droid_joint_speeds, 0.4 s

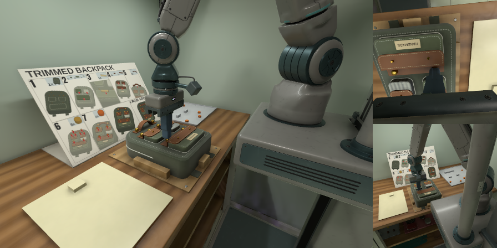R joints -47 27 -9 128 9 25 -151, 361 242 102, 0 0 -100, -2 100 0, 0. Torso joints 555. Base. Camera 94 587 324, 46 -79 -40, -86 -52 3

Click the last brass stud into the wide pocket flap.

[0.02, 0.04, 0.02, 0.00, 0.01, -0.04, -0.01, 1.00, 0.000, 0.000, 0.000, 0.000]
